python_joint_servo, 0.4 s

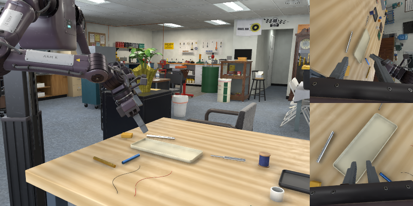R joints -13 46 -7 109 -40 -44 -117, 467 -306 82, 51 3 -86, 13 -99 4, 22. L joints 6 32 -41 108 -28 -16 -80, 440 -51 149, 42 -78 -46, -5 -52 85, 60. Torso joints 898. Camera 486 -1172 334, 2 98 -18, 100 -2 1
right.servo_j([-0.226, 0.807, -0.116, 1.908, -0.692, -0.769, -2.035])
right.gripper.move(0.022)
left.servo_j([0.101, 0.554, -0.718, 1.877, -0.489, -0.283, -1.392])
left.gripper.move(0.060)
torso.move(0.898)

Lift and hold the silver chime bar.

right.servo_j([-0.297, 1.017, 0.069, 1.742, -0.933, -0.362, -2.203])
right.gripper.move(0.016)
left.servo_j([0.231, 0.435, -0.877, 1.831, -0.431, -0.615, -1.567])
